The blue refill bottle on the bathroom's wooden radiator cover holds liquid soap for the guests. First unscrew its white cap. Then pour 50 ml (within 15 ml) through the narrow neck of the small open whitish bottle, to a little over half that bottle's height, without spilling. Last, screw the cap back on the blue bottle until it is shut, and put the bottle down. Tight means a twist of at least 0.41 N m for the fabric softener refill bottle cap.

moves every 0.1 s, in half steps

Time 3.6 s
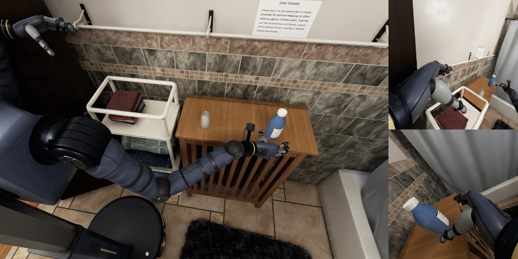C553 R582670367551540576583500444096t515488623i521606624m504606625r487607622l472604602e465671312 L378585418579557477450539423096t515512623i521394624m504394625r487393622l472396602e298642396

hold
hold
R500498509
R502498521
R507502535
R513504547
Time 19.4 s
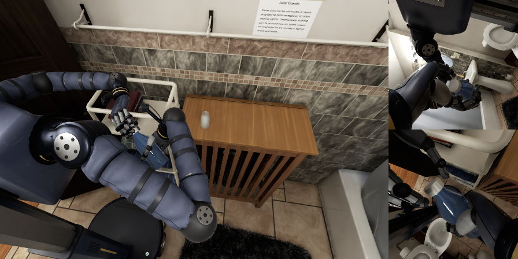C553 R449661341443555439491570571034t514520622i521570624m504567624r487576620l472591609e500624276 L439643358557563447523550584052t516487624i521420626m504421625r487421622l472419609e342623406

L500500500526528475500t499498500i499501500
L500500500550554454500
L503500501562566445500
L503498501564568445500
L503498501564570445500
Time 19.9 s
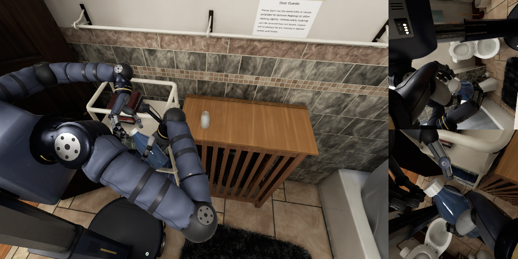C553 R449661341443555439491570571034t514520622i522570624m504567624r487576620l472591609e500624276 L439643358557563448574489567050t515486624i521421626m504421625r487421622l472419609e353612405

L501498502563570443500
L498498501563568443500
L500498500563568443500
L502498499562568445500
L502496499562568445500
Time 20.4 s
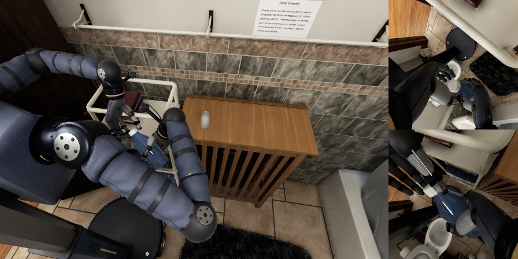C553 R449661341443555439491570571034t514520622i522570624m504567624r487576620l472591609e500624276 L440642358557563447569429489050t515486624i521421626m504421625r487421622l472419609e356599405

L500496500563568443500
L497498499563568443500
L497498499561568444500
Rt506542486i499478494r501491498l499500500 L499498498556562448500
L499496498534538466500e475486508
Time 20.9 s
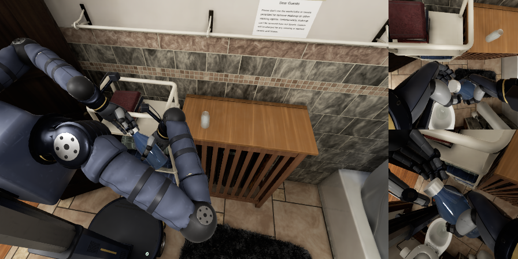C553 R448661341443555439491570571033t515520622i522569624m504567624r487576620l472591609e500624276 L440642358557563447503434425050t515486624i521421626m504421625r487421622l472419609e348591409

L499498498511514487500
hold
hold
L496500500501496497500e496512502
L493502499501492493500e491522505
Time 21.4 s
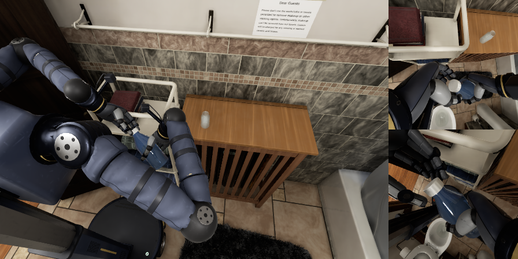C553 R449661341443555439491570571033t515520622i522569623m504567624r487576620l472591609e500624276 L439642358559562448500436423050t515486624i521421626m504421625r487421622l472419609e347591409

hold
hold
hold
hold
Lt500495500i500505500m500505500r500505500l500506500
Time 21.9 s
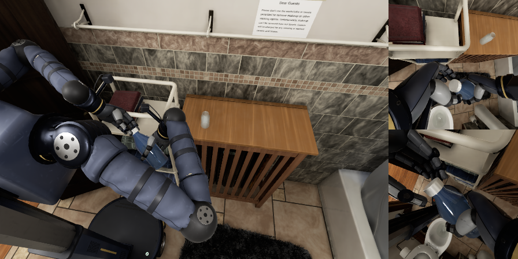C553 R449661341443555439491570571033t515520622i522569623m504567624r487576620l472591609e500623276 L439642358560561449500436424050t515485624i521421626m504421625r487421622l472419609e346593410

hold
Li500505500m500505500r500505500l500506500
Lt499496500i500506500m500505500r500505500l500506500
Li500506500m500504500r500505500l500506500
Lt500497500i500506500m500504500r500505500l500506500
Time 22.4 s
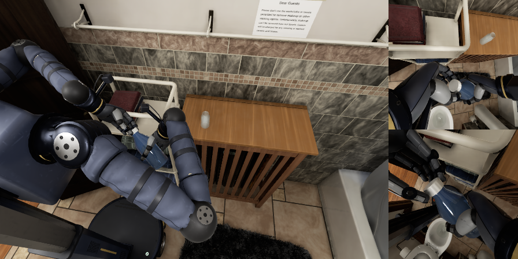C553 R449661341443555439491570571033t515520622i522568623m504567623r487576620l472591609e500623276 L439642358560561449500436424034t515479624i521430626m504429625r487429622l472429609e346593410

Lt500496500i500506500m500504500r500505500l500505500
Lt500496500i500501499m500504500r500505500l500505500
Lt500496500m500504500r500505500l500505500
Lt500499500i500503499m500499500r500505500l500503500
Lt501492498i500508499m500501499
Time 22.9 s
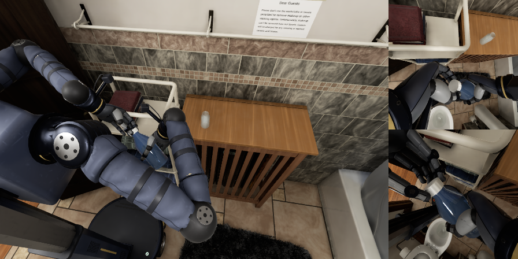C553 R449661341443555439491570571033t515520622i522568623m504567623r487576620l472591609e499623276 L439642358560561449500436424031t515477624i521431625m504431625r487437622l472436609e346593410

Lt501486496i500511498m500503498
L497500499488486511500t501485497m500505499
L498500501464464530500t501486497i499510498
L499500503448448543500
L499502503442442548500t502485496i499511497
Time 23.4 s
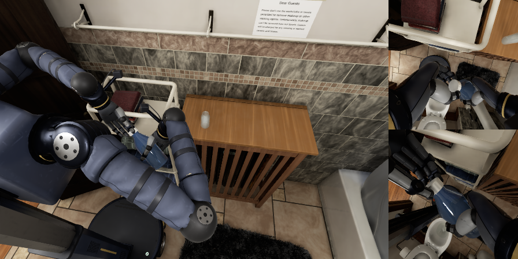C553 R449661341444555439491570571033t515520622i522569623m504567623r487576620l472591609e500623276 L439642358561561449536422449028t514475624i521432626m504432625r487438622l472436609e349595408

L498502501442442548500t503483495i499512497m500505498e523502493
L498500501442442548500t503480495i499513497m500506498
Ri498480496r501491498l501500500 L497500499442442548500t503480494i499513496
L496500500442444548500
L496502500442444548500
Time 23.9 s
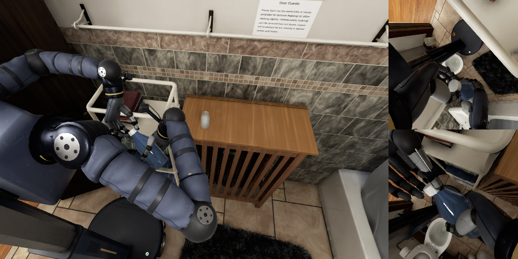C553 R449661341444555438491570571033t515520622i520570624m504567623r488575620l473591608e500623276 L438642358560561449578442523027t515475624i521433626m504433625r487438622l472436609e354600406

L497502499442442548500
Ri500478495 L497500499443442547500
L497500499443442547500
L496500500443442546500
L496500500441442546500
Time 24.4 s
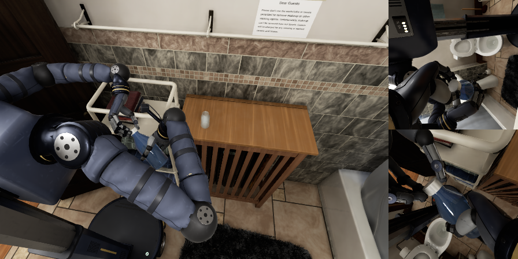C553 R449661341444555439491570571033t515520622i521570624m504567623r488575620l473591608e500624276 L438643358561561449561505579027t515475624i521432626m504433625r487438622l472436609e350613406

L497500499442442548500
L496500497443442547500e448542504
L496500497456456536500
Ri499478494l499500500 L497500499478478518500
hold
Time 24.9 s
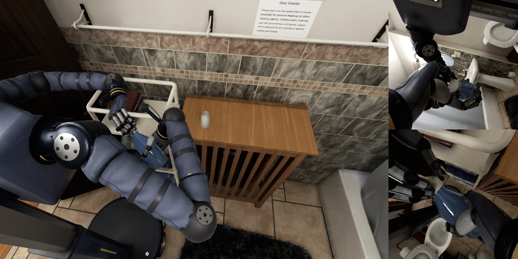C553 R448661341444555439491570571033t515520622i521569623m504567623r488575620l473591608e500624276 L438642358560562449521550584027t515475624i521432626m504433625r487438622l472436609e339623407

hold
L496498502
L493494504
L488488508
L485486510
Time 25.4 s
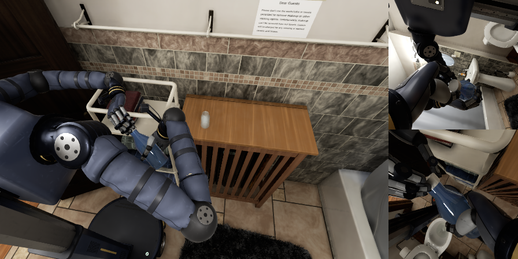C553 R449661341444555439491570571033t515520622i521569623m504567623r488575620l472591609e500624276 L436641359560562449521549584027t515475624i521432626m504433625r487438622l472436609e338622407

L483486511
L486486512
L489488510
L492492506
hold
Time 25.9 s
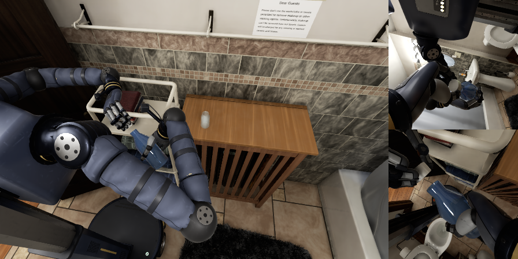C553 R449661341443555439491570571033t515520622i521569623m504567623r488575620l472591609e500624276 L433638362560561449521549584027t515475624i521432626m504433625r487438622l472436609e335620408

L498498501
Lt501481495
hold
R500498500
R505492502503502496500
R514482502506506495500
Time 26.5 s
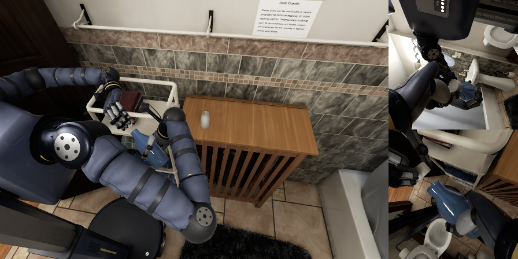C553 R450660342443557440493569572033t515520622i521569623m504567623r488575620l472591609e499624276 L433638362560561449521549584027t515475624i521433626m504433625r487438622l472436609e335620408

R527470504511512490500
R539460505513516486500
R545458508516520483500
R548460511518520482500
R550464514518520482500
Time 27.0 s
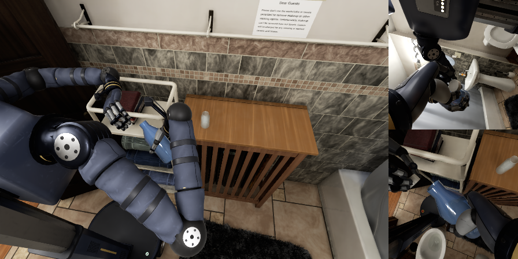C553 R461651344444572459515557581033t515520622i521569623m504567623r488575620l472591609e493629269 L433638362560561449521549584027t515475624i521433626m504433625r487438622l472436609e335620408

R550468519518520482500
R551474521518520482500
R551478521517520480500
R552484523517520480500
R551488525518520482500
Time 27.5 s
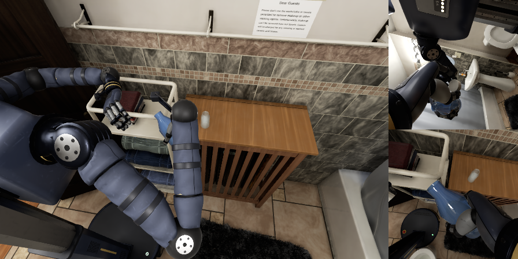C553 R476645351452586482539539583033t515520622i521569623m504567623r488575620l472591609e490632268 L433638362560561449521549584027t515475624i521433626m504433625r487438622l472436609e335620408

R552492527518520482500e493506495
R553496529517520480500e495504494
R551500530517520480500
R551504530518520479500
R551508532518520479500
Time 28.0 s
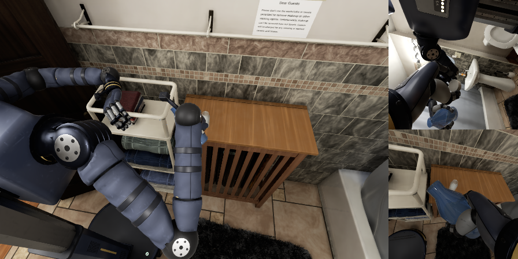C553 R491646360467594505560517579033t515520622i521569623m504567623r488575620l472591609e488634267 L433638362560561449521549584027t515475624i521433626m504433625r487438622l472436609e335620408

R551512532518520479500
R549516533518520479500
R549520533518520479500
R548524536518520479500 Lm501507498
R546526537518520479500
